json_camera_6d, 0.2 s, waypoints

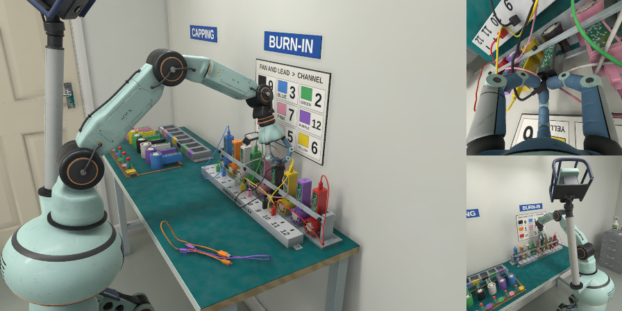R 166 32 1329, 30 94 16, 54 -31 78, 12, tips 0 -15 132, 11 6 130, -12 6 132. Base. Camera 683, -1 -93 -37
{"arm": {"position": [0.166, 0.032, 1.329], "rotation": [-0.783, 0.151, 0.603, 0.542, -0.309, 0.781], "gripper": 0.012, "thumb": [0.000, -0.015, 0.132], "index": [0.011, 0.006, 0.130], "middle": [-0.012, 0.006, 0.132]}, "base": [0.000, 0.000, 0.000]}

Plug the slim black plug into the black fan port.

{"arm": {"position": [0.161, 0.029, 1.335], "rotation": [-0.844, 0.017, 0.535, 0.523, -0.193, 0.830], "gripper": 0.000, "thumb": [0.000, -0.011, 0.130], "index": [0.008, 0.004, 0.128], "middle": [-0.007, 0.002, 0.129]}, "base": [0.001, 0.001, 0.000]}
